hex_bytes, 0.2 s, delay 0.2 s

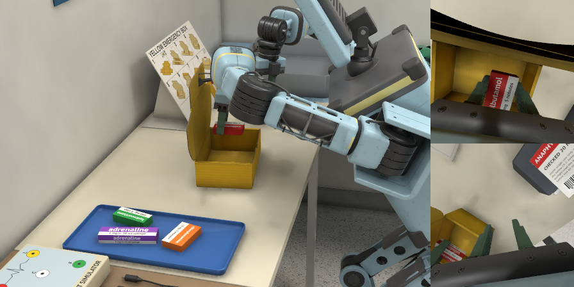R 120 696 1826, -15 99 -7, 80 16 58, 40. L -10 722 1656, -14 99 2, 17 0 99, 49. Base. Camera 1690, -2 42 91, 100 4 0

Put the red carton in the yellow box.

800800800800800800A3E7FE80D7F9800800800939800800800
